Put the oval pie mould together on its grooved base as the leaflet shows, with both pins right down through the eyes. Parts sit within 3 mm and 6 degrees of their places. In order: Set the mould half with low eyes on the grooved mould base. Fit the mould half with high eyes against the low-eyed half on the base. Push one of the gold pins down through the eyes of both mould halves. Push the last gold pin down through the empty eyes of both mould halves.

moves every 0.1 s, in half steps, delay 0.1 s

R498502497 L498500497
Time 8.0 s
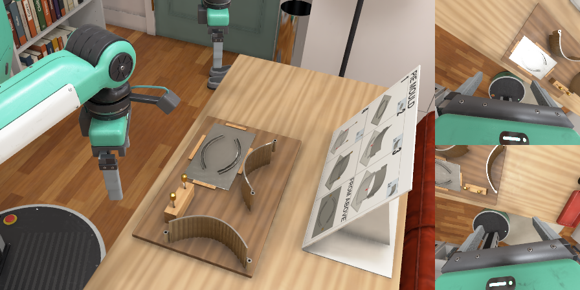C543 R461631380501600499505499400110e399594307 L502645494501600500505500400110e445602561

R504506499 L497500502
R513514501500504500500 L494500513
R529528505500510500500 L489502534
R549542509500516500460 L482502553
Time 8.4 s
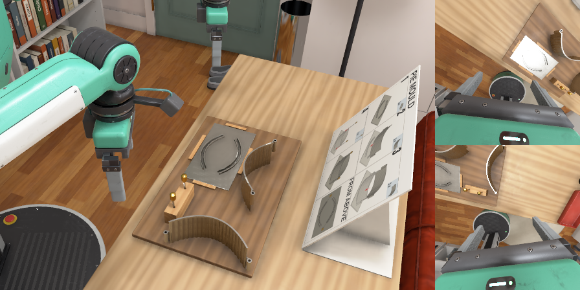C543 R463633381501600499503499400110e400594307 L501644496501600500504500400110e444602563

R564554513502522499460 L476500566
R571562518502528499460e578474554 L475500571
R576564517499534498466 L475500571
R578564516499538498500 L476500569e443508578
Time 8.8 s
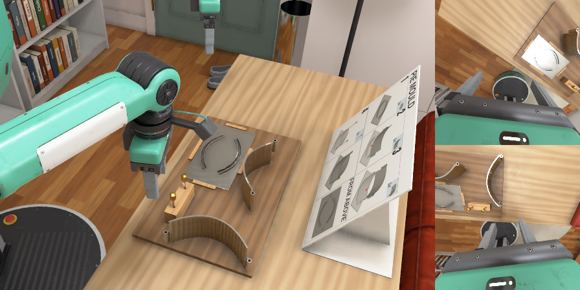C543 R477645385500600500485500401040e409593312 L496645511501600500505499400110e438604575

R575566515501538497500 L480500554
R575568515501538497500 L486500533
R575570515502538499500 L491500515
R573572517502536499500
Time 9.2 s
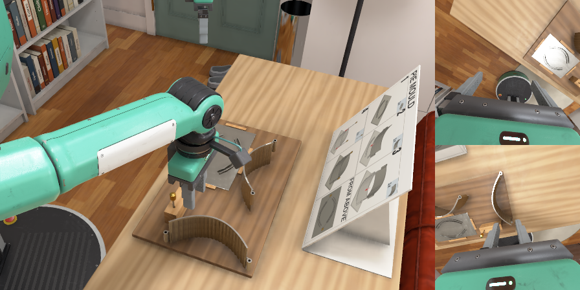C543 R494659389500600499457499410036e423594321 L493644522501600500504500400110e431604584

R562570514501530497500e568508568
R550568510501524497500e561510563
R532556505501516497500e547512550 L498500497
R516540502e531504537
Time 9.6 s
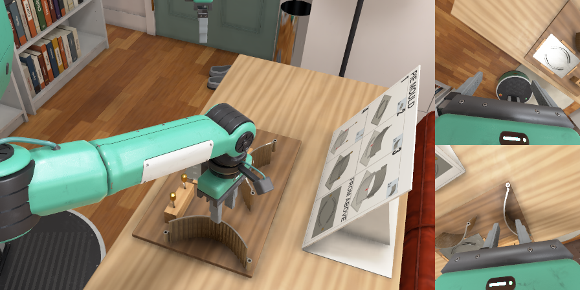C543 R507674392500600500439500421036e434599331 L493644522501600500504500400110e431604585

R504520499502502499500e525498531
hold
R499502498
hold
hold
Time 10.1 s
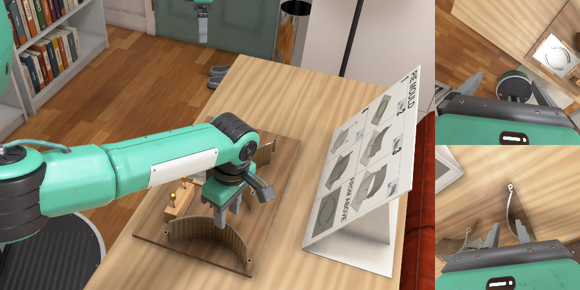C543 R508677393501600500438501422036e436601332 L493644522501600500505500400110e431604585

hold
R498502497
R497502495 L498500494
hold
hold
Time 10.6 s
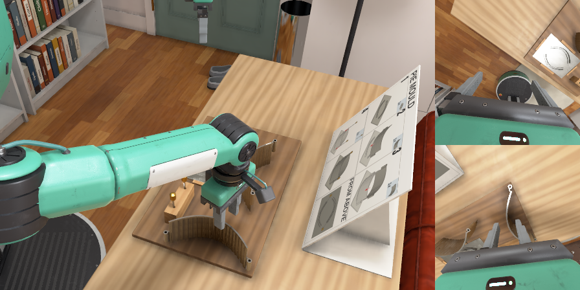C543 R508677392501600500438501422036e436601332 L493644522501600500505500400110e431604585

hold
R501514497500502500500
R501528497
R501546497 L498502497
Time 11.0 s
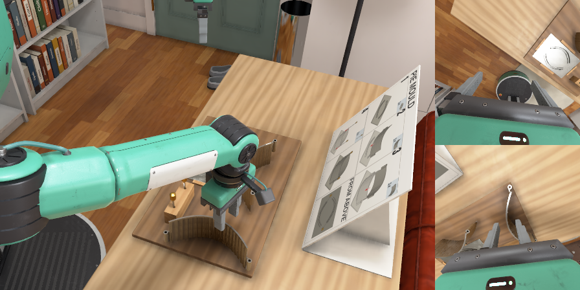C543 R508679392501600500437501422036e436601332 L493644522501600500505500400110e431604585

R501556497500500500484
R499548498
R499534498
R499516498
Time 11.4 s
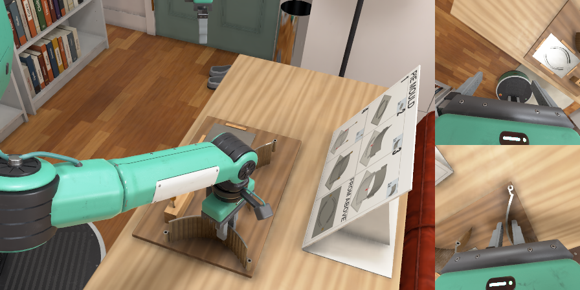C543 R508689392500600500437500422020e438606333 L493645522501600500505500400110e431604585

R499506498
hold
R498502497500500500480
hold
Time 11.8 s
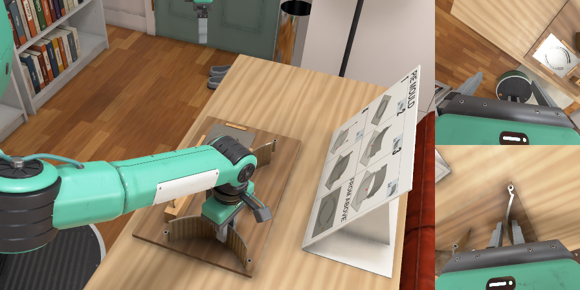C543 R508690392501600500437500422017e438607334 L493645522501600500505500400110e431604585

hold
hold
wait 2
R499488498
R500470500500498500500
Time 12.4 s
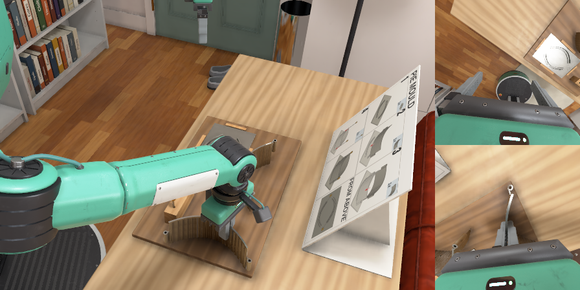C543 R508690392501600500437500422003e438607333 L493645522501600500505500400110e431604585

R499442510500490500500
R495422522500482500500e515454531
R494414545500472500500e521446543
R491422566500462500500
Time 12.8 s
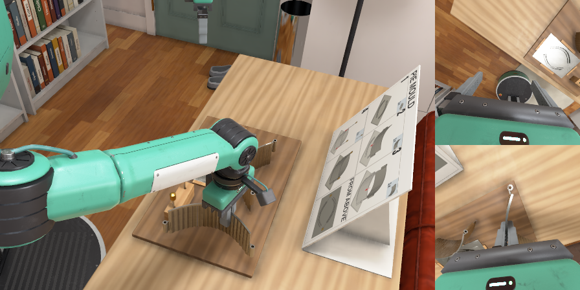C543 R508679395501600500443500418003e437602333 L493645522501600500505500400110e431604585

R489444586500456500500
R487464597500452500500
R487480604501448502500
R485488605501444502500e554484601
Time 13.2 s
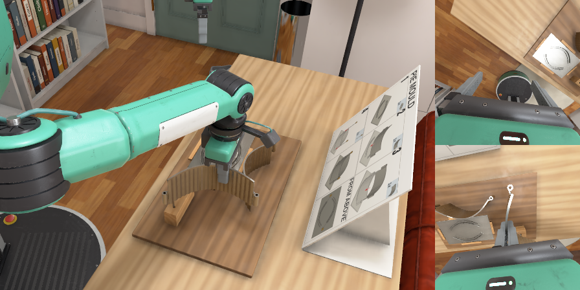C543 R506666413501600500472500404003e441596341 L493645522501600500505500400110e431604585

R487492607500442500500
R485494608500442500500
R485496608500442500500
R485496605500444500500
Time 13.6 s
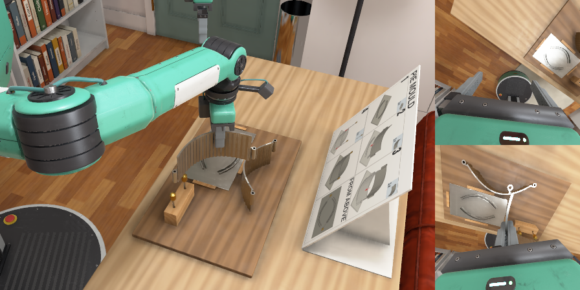C543 R503664436501600500515500401003e450595356 L493645522501600500505500400110e431604585

R486504603500446500500e537500626
R488520601500448500500
R487544590500452500500
R488568573500456500500
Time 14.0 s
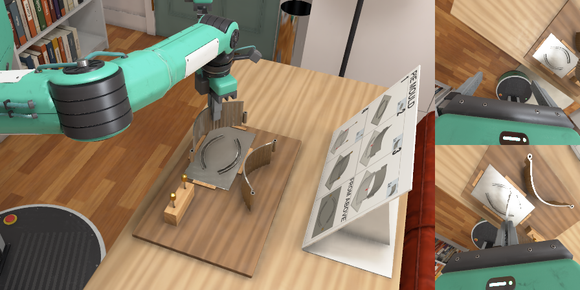C543 R501665460501600499554499416003e456596374 L493645522501600500505500400110e431604585

R492582546502464499500
R497582524502472499500
R497562507500482500500
R497538499500492500500
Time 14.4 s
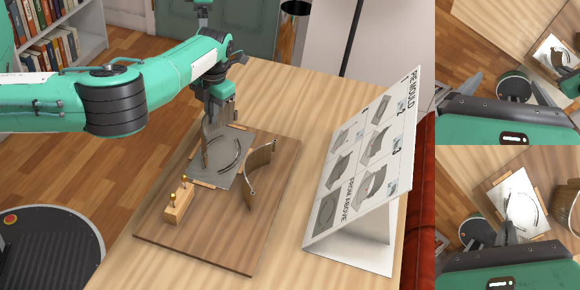C543 R500681472500600500575500434003e460606385 L493645522501600500505500400110e431604585

R498518497
hold
hold
hold
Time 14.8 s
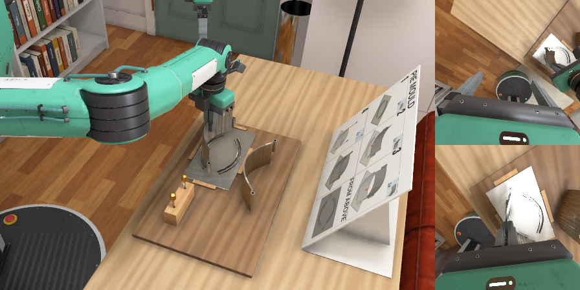C543 R499686472500600500578500437003e460610386 L493645522501600500505500400110e431604585

R499500496
R499502496
R498506494502502499500
R497508495
R498510497
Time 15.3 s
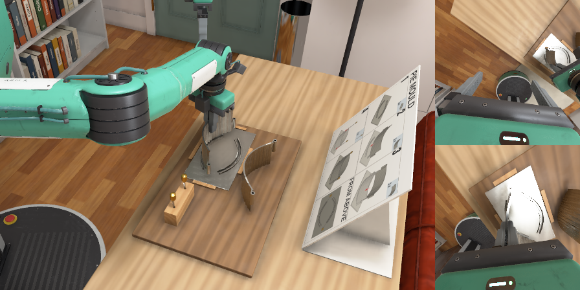C543 R500687472501600501577500436003e460610385 L493645522501600500505500400110e431604585

R499510498
R499510498
R498510497
R499508496
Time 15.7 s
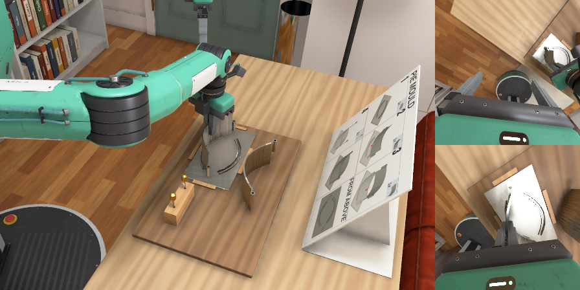C543 R499689472501600501577500436003e460611385 L493645522501600500505500400110e431604585

R496500498 L496500498
R498500497
hold
hold
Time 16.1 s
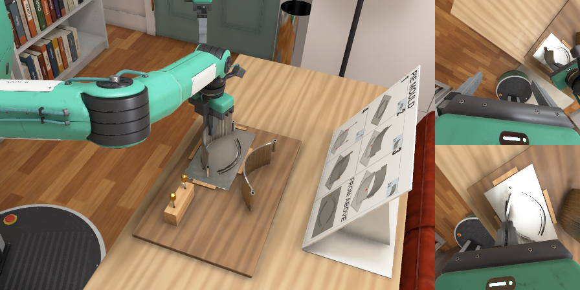C543 R499689472501600501577500436003e460611385 L492645522501600500505500400110e431604585

hold
hold
R498500497500500500533
R499500496
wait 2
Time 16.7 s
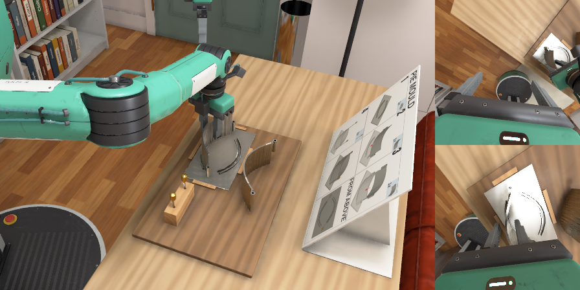C543 R499689472501600501577500436036e460611385 L492645522501600500505500400110e431604585

hold
hold
R499490498500510500500
R499476498500522500500
R498458497500538500500
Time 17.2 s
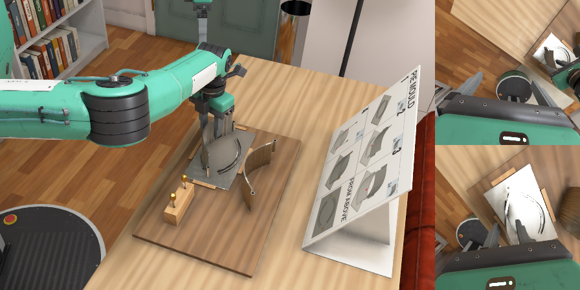C543 R500688472501600501574500432036e460611385 L492645522501600500505500400110e431604585

R498450497500554500500
R499448496500562500500
R498452494500564500500
R502458492500564500500
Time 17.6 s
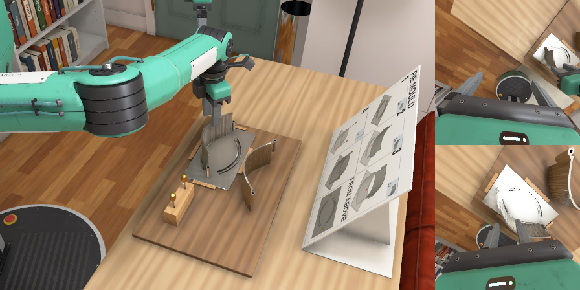C543 R500677472501600500541500409036e459605384 L492645522501600500505500400110e431604585

R506464487500566500500e498472537
R512470478502566499500e499472534
R515476471502564499500
R517486467500564500500
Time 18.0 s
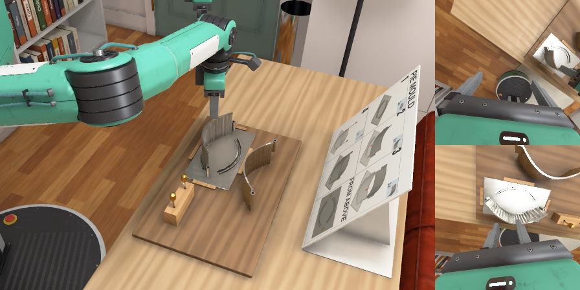C543 R502669469501600500493501400036e458598383 L492645522501600500505500400110e431604585

R519494466500564500500
R520500468500564500500
R519504466500564500500
R519508466500564500500
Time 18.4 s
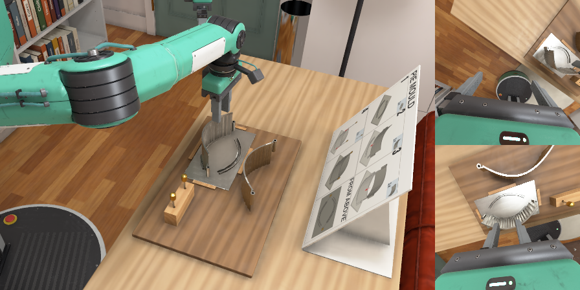C543 R506668462501600500447500416036e457596379 L492645522501600500505500400110e431604585

R519508466502564499500
R520510465502564499500e503492529
R519508464500564500500e504494531
R519508464500564500500e505498530
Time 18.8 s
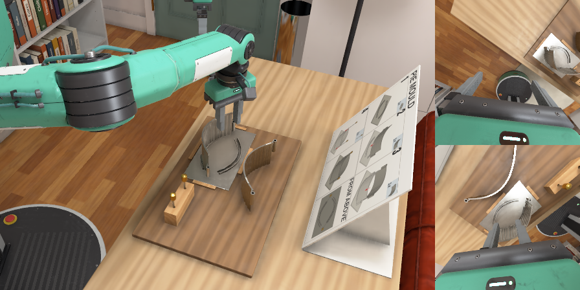C543 R510669455501600500413501451036e456595377 L492645522501600500505500400110e431604585

R521510462500564500500
R523510459500564500500
R523512459502564499500
R525518457502562499500
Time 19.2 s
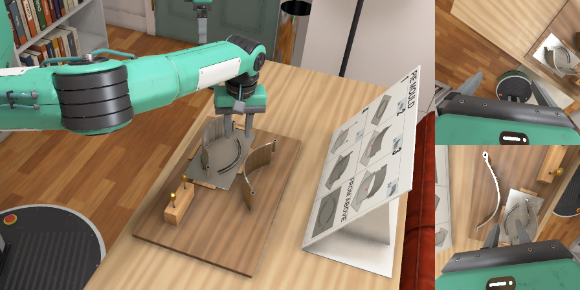C543 R515671448501600500400501497036e456595374 L492645522501600500505500400110e431604585

R525524455500558500500
R519524466500540500500
R508522480500522500500
R502514492
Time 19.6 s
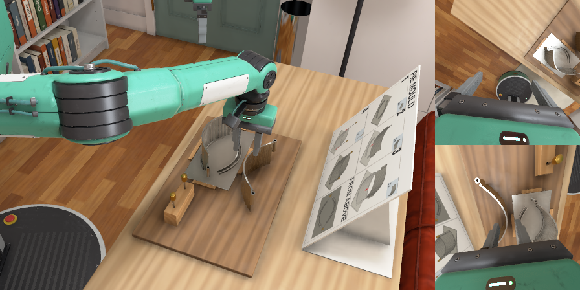C543 R520676440500600500406500533036e456597372 L492645522501600500505500400110e431604585

R499504496499502498500
hold
hold
R497508495
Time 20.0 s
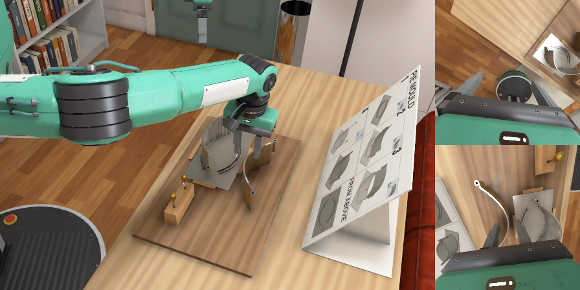C543 R521677440501600500407501535036e456598371 L492645522501600500505500400110e431604585

R494518494
R494530494
R496540493501500502500
R497546495e514520543
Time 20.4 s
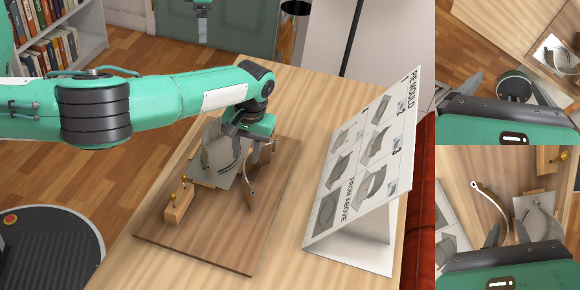C543 R520681439501600500406501535036e456600371 L492645522501600500505500400110e431604585

R498546497500500500484
R496536498
R496522498
R499510498
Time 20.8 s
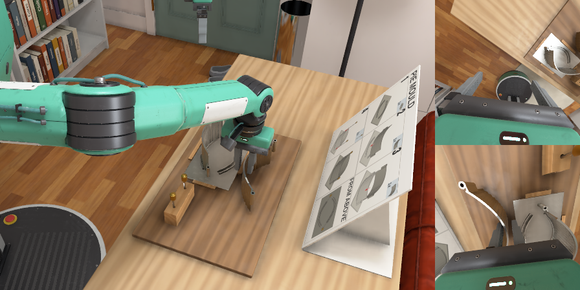C543 R520690439500600500406500535020e457604372 L492645522501600500505500400110e431604585

hold
hold
R498500497500500500480
hold
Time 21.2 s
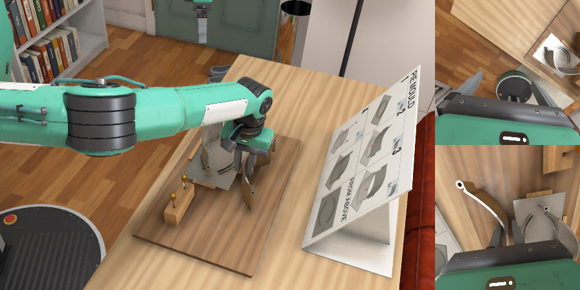C543 R520690439500600500406500535018e457604373 L492645522501600500505500400110e431604585

hold
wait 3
R499488496
R499474496500502500500
R499462498502520499500
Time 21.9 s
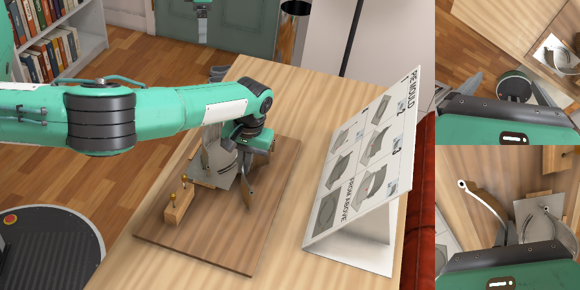C543 R520690439500600500406500535004e457604372 L492645522501600500505500400110e431604585

R497456499502542499500
R497458499500556500500
R498464501500562500500
R498470501500566500500
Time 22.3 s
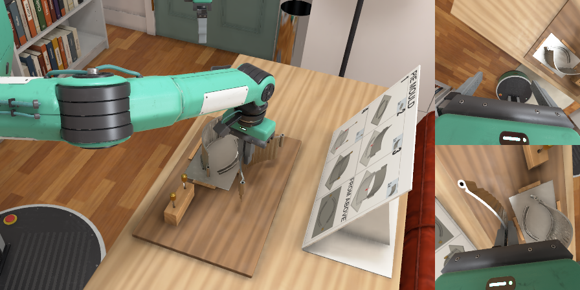C543 R520681439500600500419500559004e456599372 L492645522501600500505500400110e431604585

R498472501500566500500e503470548
R498474501500566500500
R498474501499566498500
R498476501499564498500
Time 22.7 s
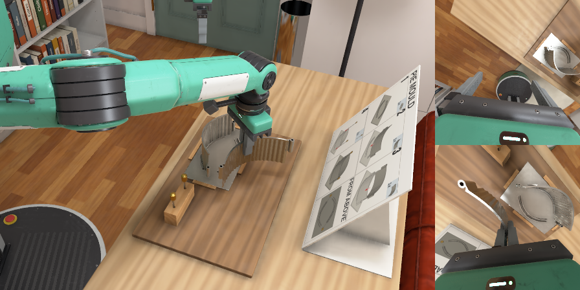C543 R520674440500600501458500591004e455593373 L492645522501600500505500400110e431604585

R499478503500564500500
R498480504500566500500
R496480505500566500500
R497480507500566500500
